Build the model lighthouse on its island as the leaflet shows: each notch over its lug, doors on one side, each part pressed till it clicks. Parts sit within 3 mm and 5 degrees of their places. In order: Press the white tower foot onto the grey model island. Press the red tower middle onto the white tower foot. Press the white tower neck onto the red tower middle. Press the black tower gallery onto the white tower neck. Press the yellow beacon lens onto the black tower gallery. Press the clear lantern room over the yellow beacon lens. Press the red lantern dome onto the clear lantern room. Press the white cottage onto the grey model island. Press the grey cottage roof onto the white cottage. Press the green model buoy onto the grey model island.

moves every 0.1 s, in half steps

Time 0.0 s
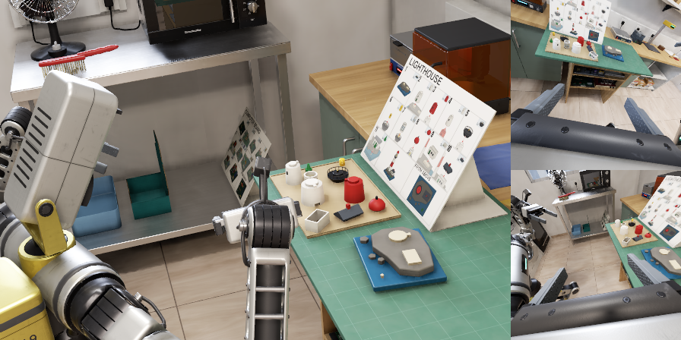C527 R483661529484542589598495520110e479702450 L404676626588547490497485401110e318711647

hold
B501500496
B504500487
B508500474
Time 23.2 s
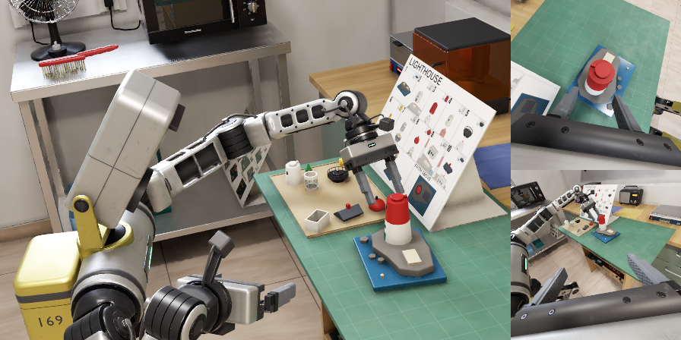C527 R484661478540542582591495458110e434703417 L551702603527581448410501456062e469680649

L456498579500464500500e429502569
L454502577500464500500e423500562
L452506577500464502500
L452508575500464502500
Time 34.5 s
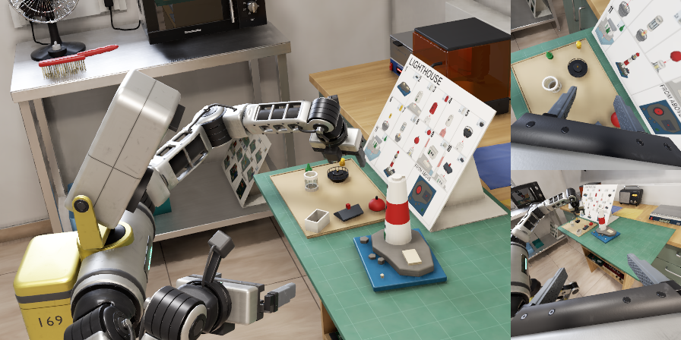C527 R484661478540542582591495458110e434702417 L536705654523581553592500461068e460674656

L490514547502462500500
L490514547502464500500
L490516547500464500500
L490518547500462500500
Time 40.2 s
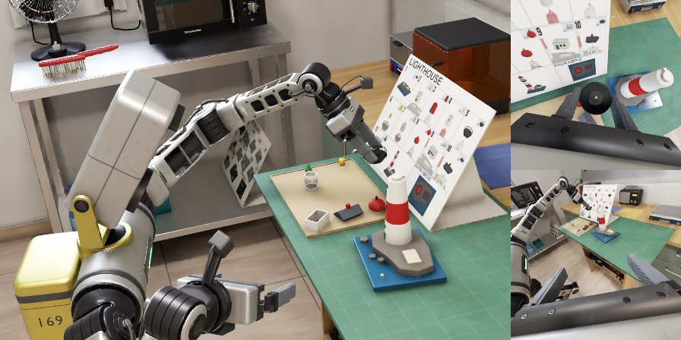C527 R484661478540542582591495458110e434702417 L551688625555581480466500406054e458674658

L507482464500538500500
L507482464500538500500
L507480464500538500500
L505482466500536500500
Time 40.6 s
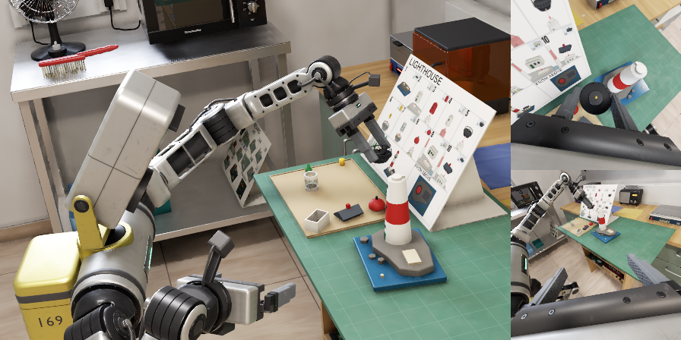C527 R484661478540542581591495458110e434702417 L552684617547581465441500419054e464672653

L505482466500536498500
L507482466500538498500
L507482464500538500500
L505484464500536500500
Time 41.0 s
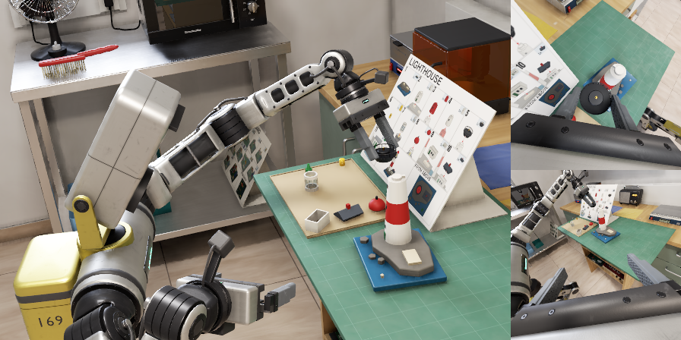C527 R484661478540542581591495458110e434702417 L553680610536581453421500439054e470670645

L504488468500532500500
L504492474500528500500
L503496482502518500500
L501498492
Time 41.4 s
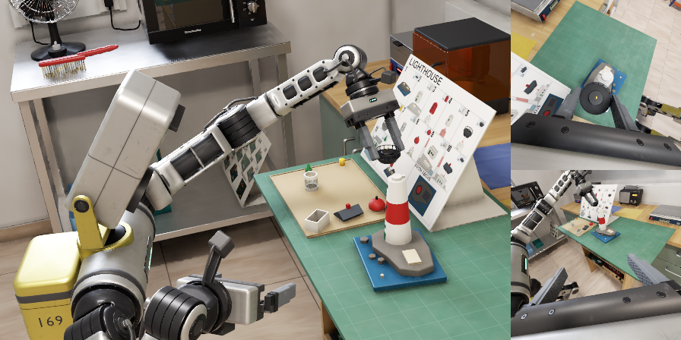C527 R484661478540542581591495458110e434702417 L554678604526581447410500456054e476667635

hold
L500500500500500500500
hold
hold
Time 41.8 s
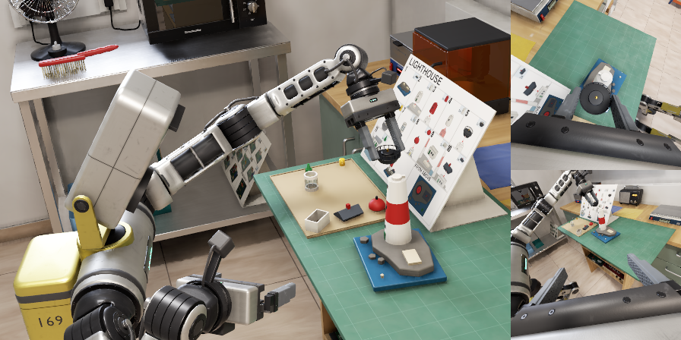C527 R484661478540542581591495458110e434702417 L554678604526581447410500457054e476667635

L506500472
L510502445
L509506434
L508506448
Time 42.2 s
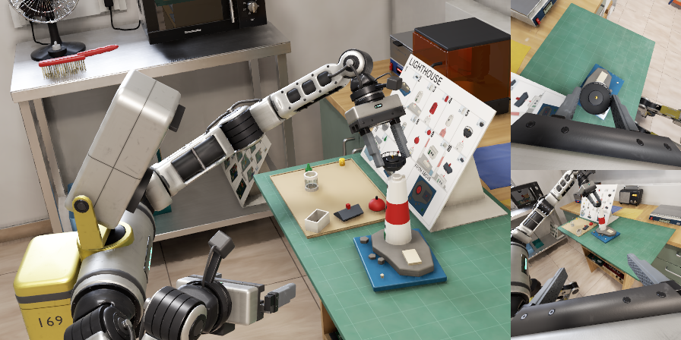C527 R484661478540542582591495458110e434702417 L555678595526581447410500457054e478667632

L504506468
L503508486
L502508496
L500508500
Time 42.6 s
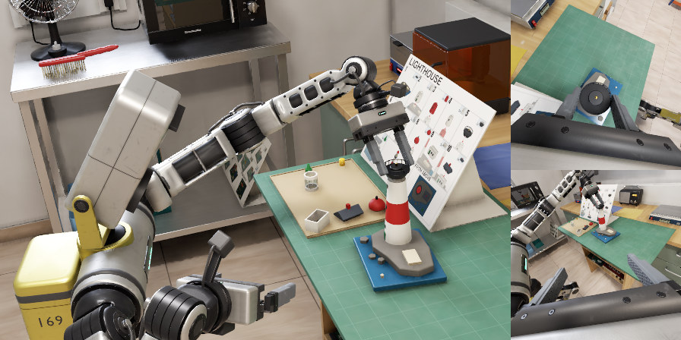C527 R484661478540542581591495458110e434702417 L556680590526581447410500456054e478668631

L498510500
L500512502
L500510500
hold
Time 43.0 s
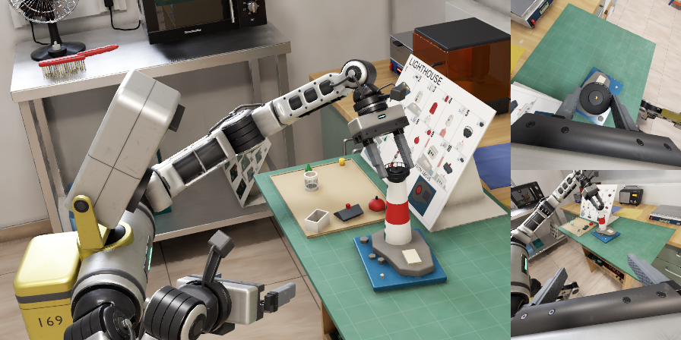C527 R484661478540542582591495458110e434702417 L556682590526581447410500457054e478669632

hold
L500510500
L500516500
L500524500
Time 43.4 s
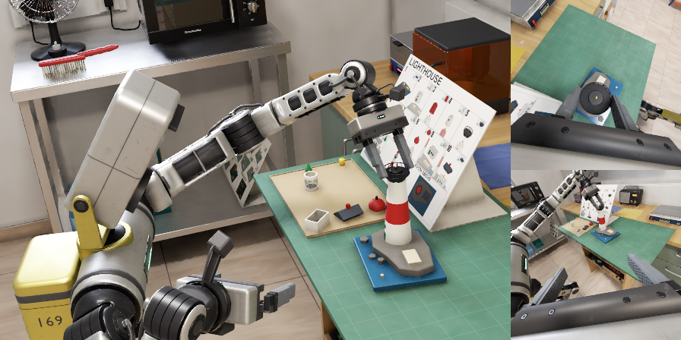C527 R484661478540542582591495458110e434702417 L556682590527580447410501456054e478670633

L500530500
hold
hold
L500512500
